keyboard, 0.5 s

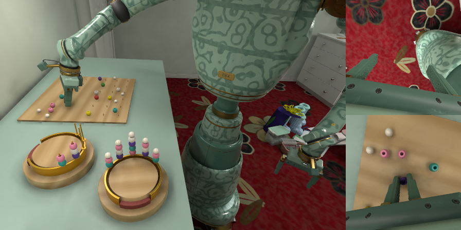R -385 439 667, -22 97 -13, -52 -1 85, 17. L 541 627 505, 1 100 0, -85 1 53, 110. Base. Camera 1282, 5 57 82, 100 -8 0

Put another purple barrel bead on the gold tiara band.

R> d7 r28 s12 q1 x17
